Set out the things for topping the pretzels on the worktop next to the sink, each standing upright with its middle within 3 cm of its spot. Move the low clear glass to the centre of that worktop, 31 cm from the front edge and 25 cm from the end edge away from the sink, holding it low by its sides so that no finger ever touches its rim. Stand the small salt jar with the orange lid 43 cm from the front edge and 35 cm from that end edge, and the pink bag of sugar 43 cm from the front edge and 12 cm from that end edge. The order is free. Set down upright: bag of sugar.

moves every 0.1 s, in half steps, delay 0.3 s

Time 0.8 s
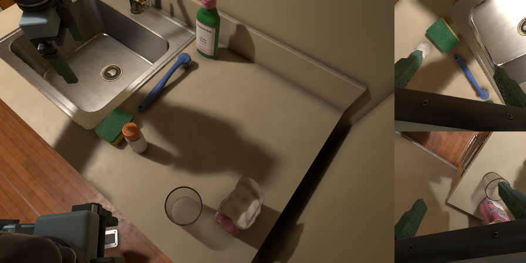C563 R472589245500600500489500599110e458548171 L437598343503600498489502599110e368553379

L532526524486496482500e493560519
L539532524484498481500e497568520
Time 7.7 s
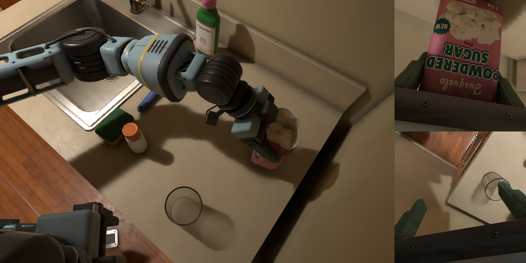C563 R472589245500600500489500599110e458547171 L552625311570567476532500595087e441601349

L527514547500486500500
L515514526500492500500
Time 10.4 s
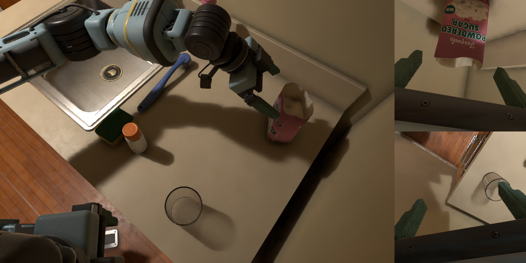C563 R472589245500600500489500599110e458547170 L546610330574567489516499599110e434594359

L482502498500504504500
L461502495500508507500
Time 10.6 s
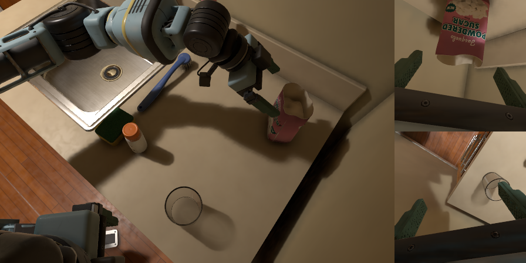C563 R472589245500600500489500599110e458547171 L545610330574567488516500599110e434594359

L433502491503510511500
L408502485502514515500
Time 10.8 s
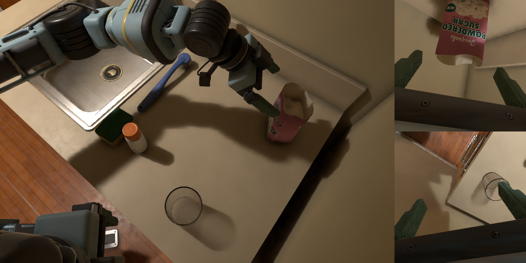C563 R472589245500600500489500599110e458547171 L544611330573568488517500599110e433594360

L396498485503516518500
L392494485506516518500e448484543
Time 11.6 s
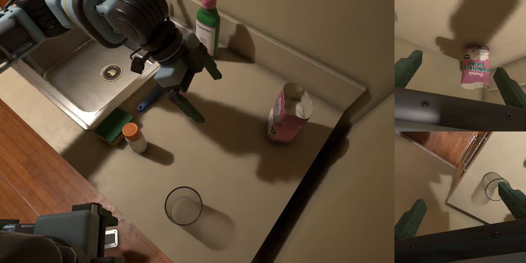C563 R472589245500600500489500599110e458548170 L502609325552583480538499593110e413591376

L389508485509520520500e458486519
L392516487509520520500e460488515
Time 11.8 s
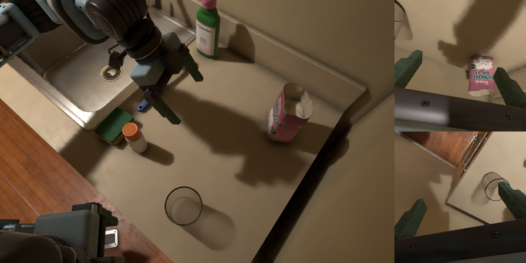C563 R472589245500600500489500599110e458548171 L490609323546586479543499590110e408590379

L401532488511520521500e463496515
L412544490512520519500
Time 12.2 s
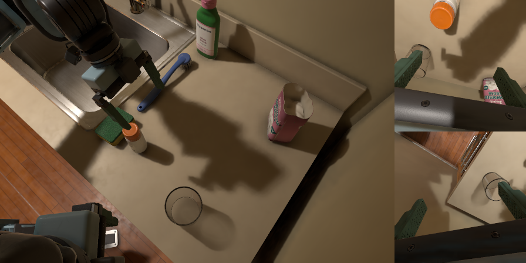C563 R472589245500600500489500599110e458548170 L467613321530593480556500583110e399589382

L484520499503506507500
L496506500
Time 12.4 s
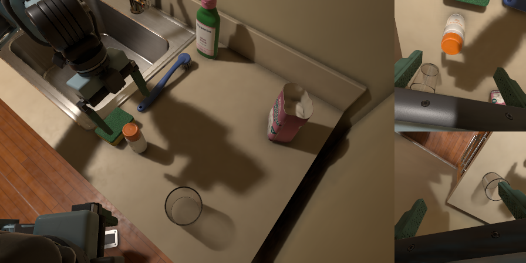C563 R472589245500600500489500599110e458548170 L460618320523596483561499579110e397589383

hold
hold
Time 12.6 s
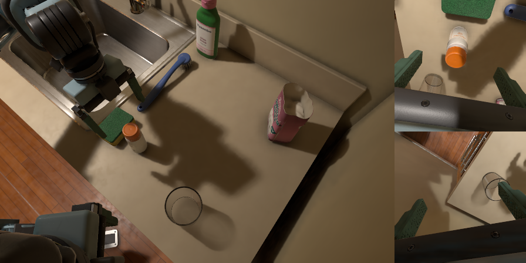C563 R472589245500600500489500599110e458548170 L458621320521596483563500577110e396590383

L504516493500500500471
L510538487
L516564482
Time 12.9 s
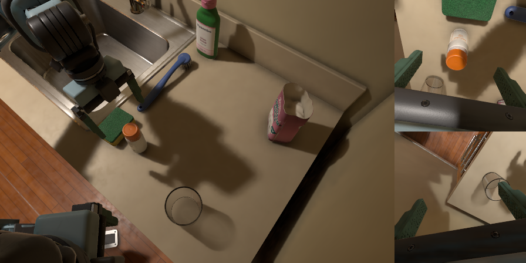C563 R472589245500600500489500599110e458548171 L457621320520597483563500577110e396590383

L519584481
L518580483
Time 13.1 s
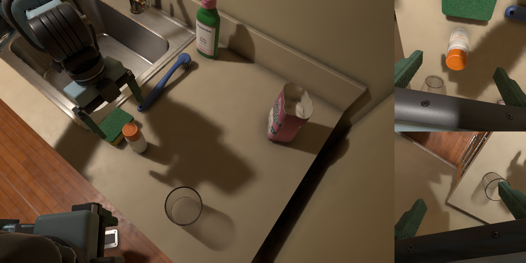C563 R472589245500600500489500599110e458548170 L458622319520597483563500577102e397590383

L512564489
L509544494
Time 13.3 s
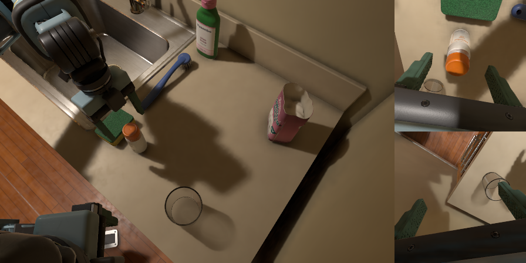C563 R472589245500600500489500599110e458548171 L460631317520597483564500577081e399594382

L505528496
L504512498
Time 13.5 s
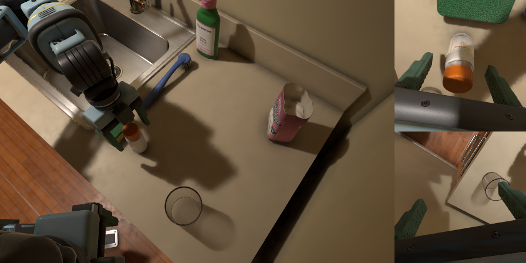C563 R472589245500600500489500599110e458548171 L462639315520597483564500577081e400597382

L501504498
L500500500502500501500
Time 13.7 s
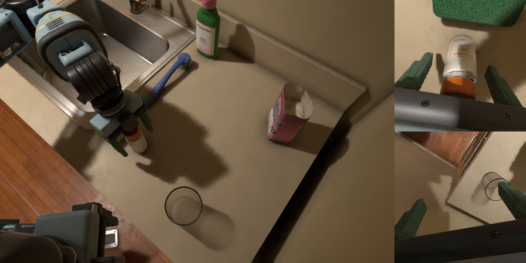C563 R472589245500600500489500599110e458548171 L462643314520596483564500577081e401598381

L500500500502500501460
L500500500500500500460
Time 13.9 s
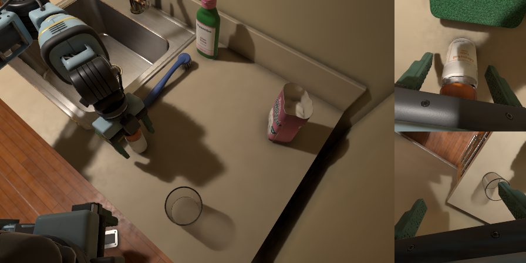C563 R472589245500600500489500599110e458548171 L463645314520596483563500577081e401599381

L500500500500500500460
hold
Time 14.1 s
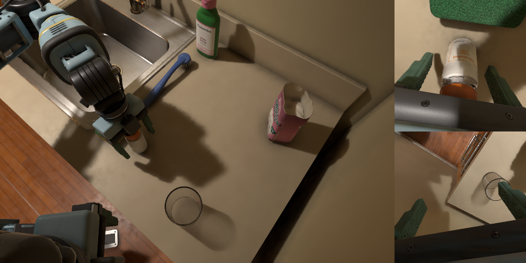C563 R472589245500600500489500599110e458548171 L463645314520597484564500577081e401599381

hold
hold
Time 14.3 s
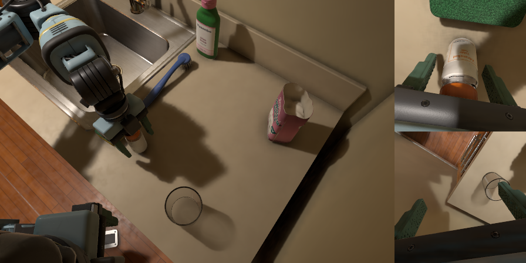C563 R472589245500600500489500599110e458548170 L463645314520597484563500577057e401599381

hold
L500500500500500500494
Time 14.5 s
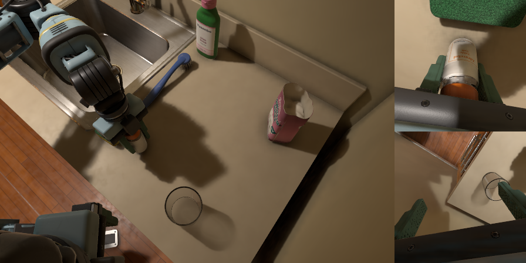C563 R472589245500600500489500599110e458548171 L463645314520597484563500577043e401599381

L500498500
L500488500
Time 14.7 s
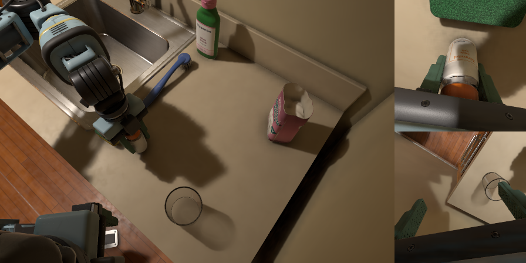C563 R472589245500600500489500599110e458548171 L463645314520597484563500577043e401599381

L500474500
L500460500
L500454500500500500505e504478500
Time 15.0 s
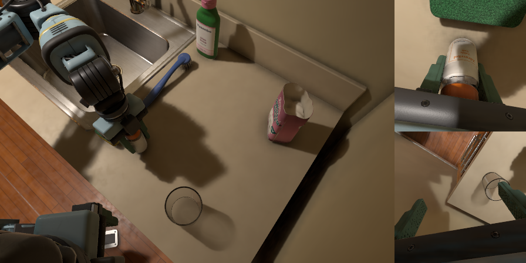C563 R472589245500600500489500599110e458548170 L463645314520597484563500577043e401599381

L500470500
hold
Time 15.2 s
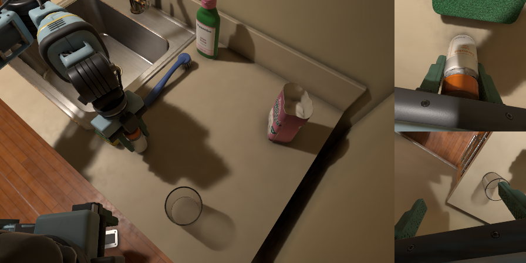C563 R472589245500600500489500599110e458548171 L463641314520597484563500577043e402598381

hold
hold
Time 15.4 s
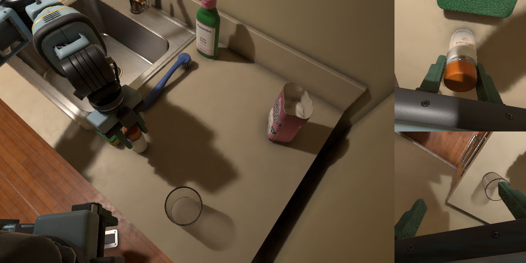C563 R472589245500600500489500599110e458547171 L463636314520597484563500577044e402595381

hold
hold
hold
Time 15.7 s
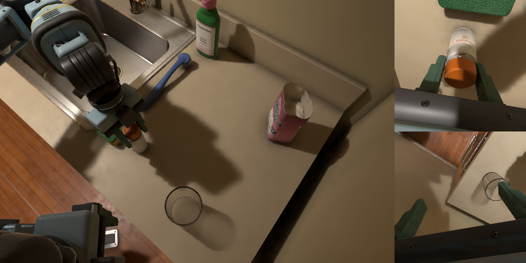C563 R472589245500600500489500599110e458548171 L463636314520597484563500577044e402595381

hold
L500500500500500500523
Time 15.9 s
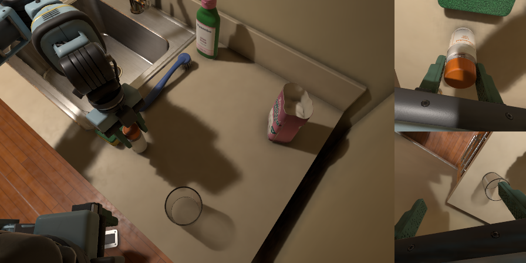C563 R472589245500600500489500599110e458548171 L463636314520597484563500577045e402595381

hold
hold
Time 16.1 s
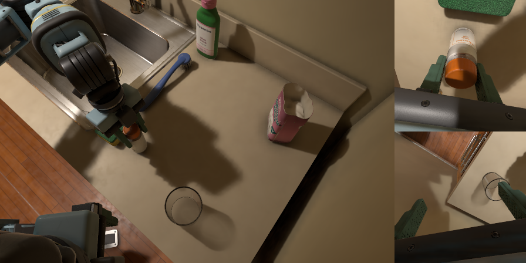C563 R472589245500600500489500599110e458548171 L463636314520597484563500577043e402595381

hold
L500506500
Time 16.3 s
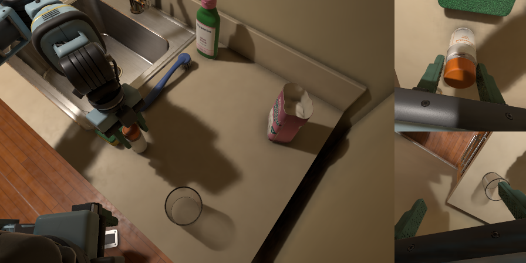C563 R472589245500600500489500599110e458548170 L463636314520597484563500577063e402595381

L500516500
L500524500
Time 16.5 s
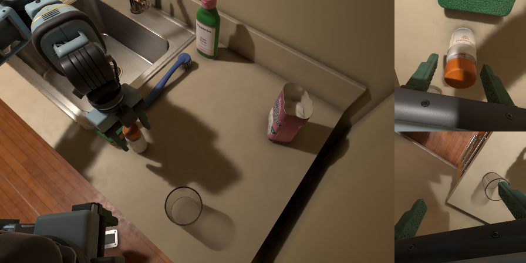C563 R472589245500600500489500599110e458548170 L463636314520597484563500577066e402595381

L503530499
L502532501
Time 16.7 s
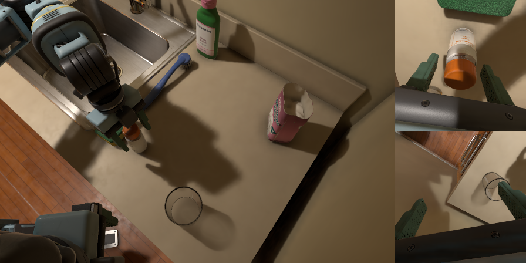C563 R472589245500600500489500599110e458548170 L463638314520597484563500577066e402596381

L500528500
L500518500
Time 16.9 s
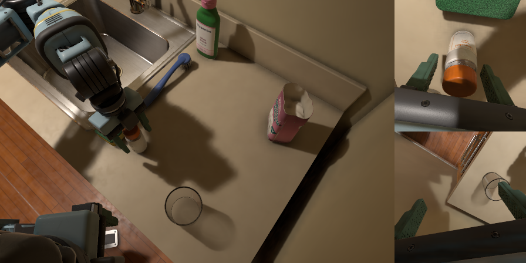C563 R472589245500600500489500599110e458548170 L463641314520597484563500577066e402597381

hold
hold
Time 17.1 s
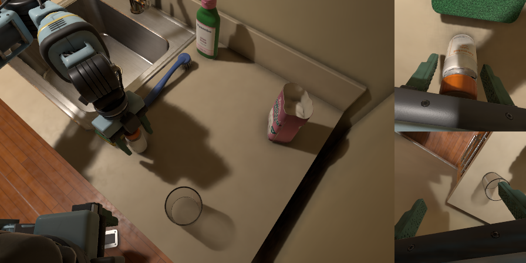C563 R472589245500600500489500599110e458548170 L463644314520597484563500577066e402598381

L500498500500500500472
hold
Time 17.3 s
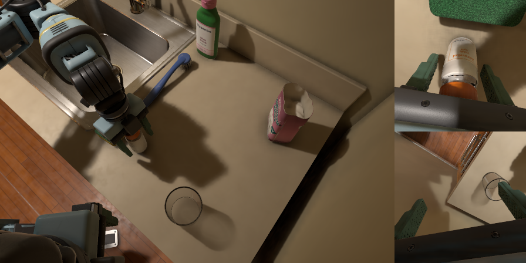C563 R472589245500600500489500599110e458548170 L463645314520597484563500577066e402598381

L500500500
hold
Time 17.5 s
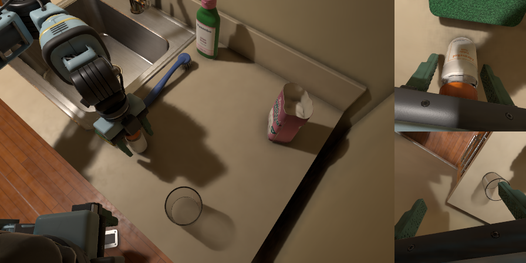C563 R472589245500600500489500599110e458548170 L463645314520597484563500577066e402598381

hold
hold
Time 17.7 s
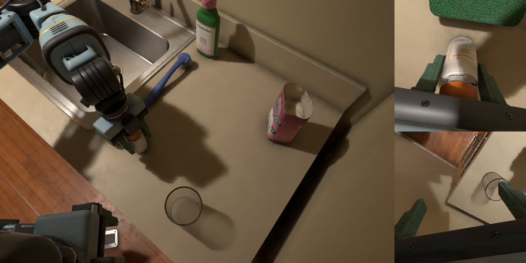C563 R472589245500600500489500599110e458548170 L463645314520597484563500577044e402598381

L500498500500500500494
L500488500
L500476500
L500462500
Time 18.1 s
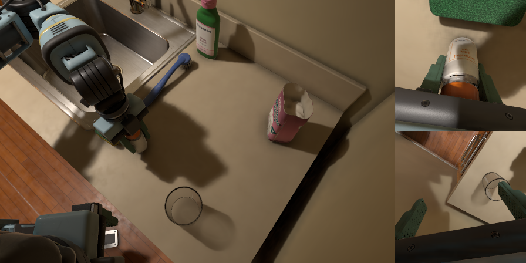C563 R472589245500600500489500599110e458548170 L463645314520597484563500577043e402598381

L501454498
L501468498
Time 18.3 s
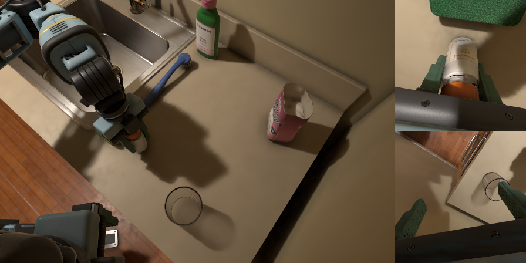C563 R472589245500600500489500599110e458548171 L463643314520597484563500577043e402598381

L500490500
hold
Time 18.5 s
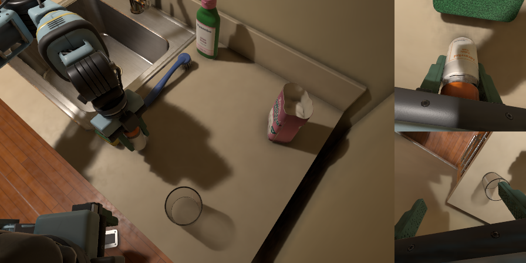C563 R472589245500600500489500599110e458548170 L463639314520597484563500577043e403596381

hold
L510500511500494500500
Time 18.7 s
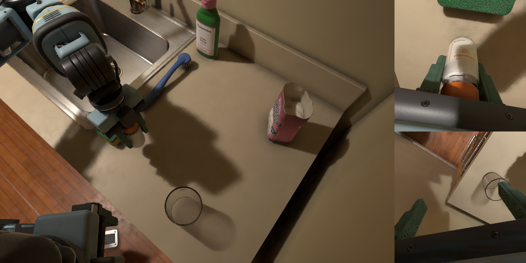C563 R472589245500600500489500599110e458547170 L463636314520597484563500577043e403596381

L525502525500486500500
L547504546500476500500
L566504564500468500500
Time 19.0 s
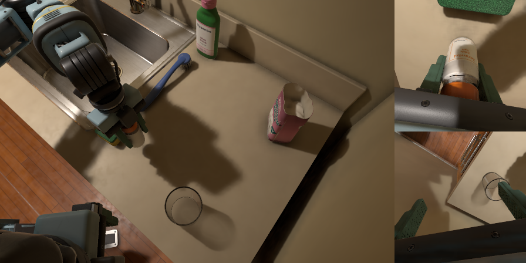C563 R472589245500600500489500599110e458548171 L463636314520597484563500577043e403596381

L574504574500466500500
L576504578501468498500e516496493
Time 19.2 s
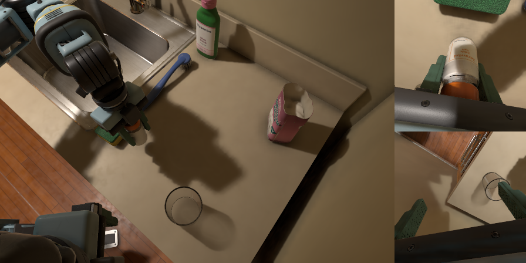C563 R472589245500600500489500599110e458548171 L467636318521597485558500582043e403596381

L578502579501468498500e519494493
L581502578501468498500
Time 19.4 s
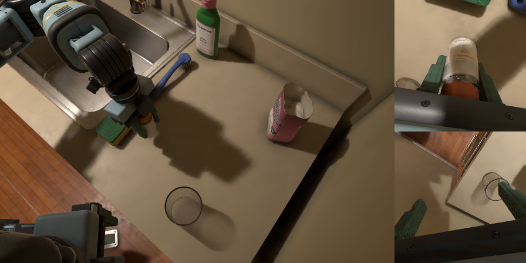C563 R472589245500600500489500599110e458548170 L475637325522597488547501588043e404597380

L579504577501470498500
L579506577501468498500
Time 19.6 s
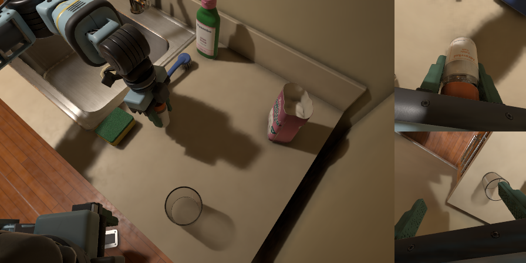C563 R472589245500600500489500599110e458548170 L483637334524597490536500593043e406596379

L576510575501466498500
L571512572501464498500
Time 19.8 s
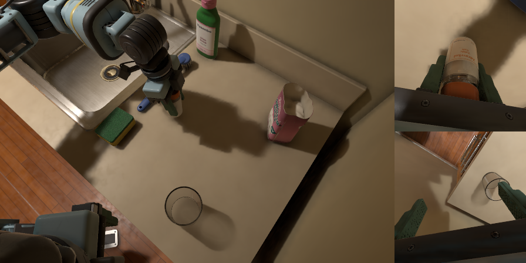C563 R472589245500600500489500599110e458548170 L492638342525597493525501597043e410596377

L559516560503468499500
L545520545503476499500
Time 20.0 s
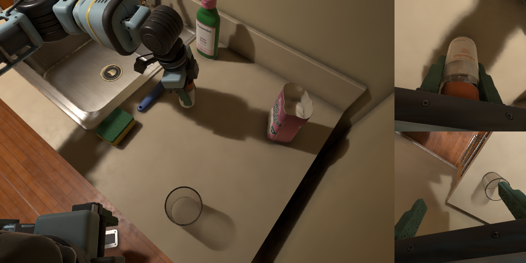C563 R472589245500600500489500599110e458548170 L501639351525597496512501599043e415597375

L528520527501486498500
L515518514
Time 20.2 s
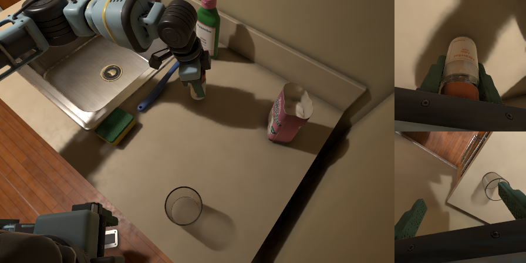C563 R472589245500600500489500599110e458548170 L508640358525597500499501600043e420598371

L506510506
hold
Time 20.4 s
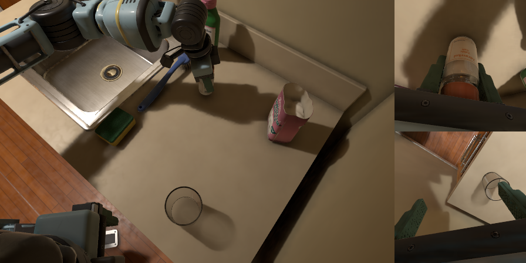C563 R472589245500600500489500599110e458548171 L512643363525597502491500600043e422598370

hold
hold
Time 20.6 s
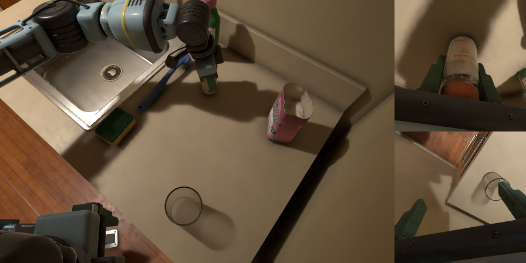C563 R472589245500600500489500599110e458548170 L514644364526597502490500600043e423599369

L500504500500500500518
hold
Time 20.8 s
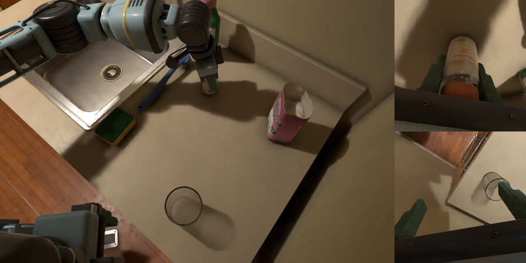C563 R472589245500600500489500599110e458548170 L514644364526597502490500600043e423599369

hold
hold
L498490499500500500540
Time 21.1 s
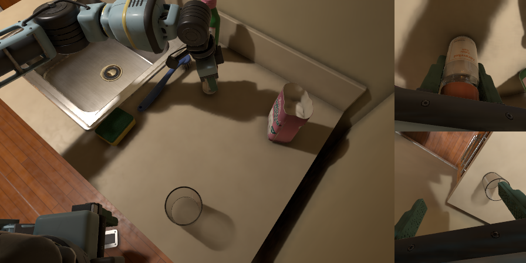C563 R472589245500600500489500599110e458548170 L513645364526597503490500600050e423599369

L494472499500500500540
L488448497500500500535e492474509
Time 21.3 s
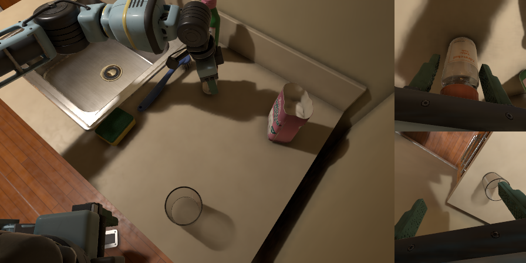C563 R472589245500600500489500599110e458548170 L514645364526597503490500600061e423599369

L483426497e491466511
L482414498e493466507
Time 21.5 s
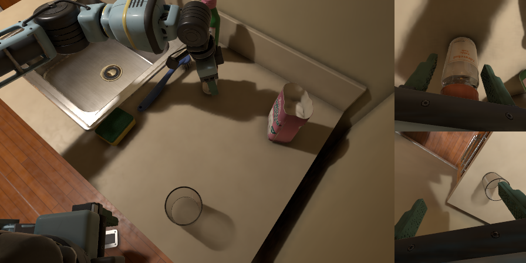C563 R472589245500600500489500599110e458548171 L513644364526597503490500600082e422598369

L482414498e494464506
L487422499e499468502
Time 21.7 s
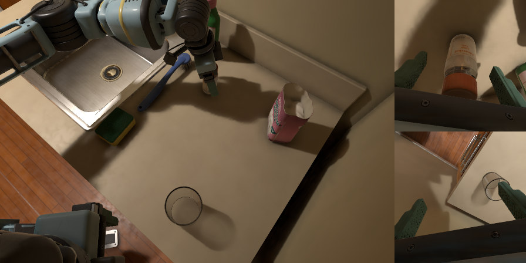C563 R472589245500600500489500599110e458548170 L512637363526597503490500600110e421594371

L491446499
L497468498
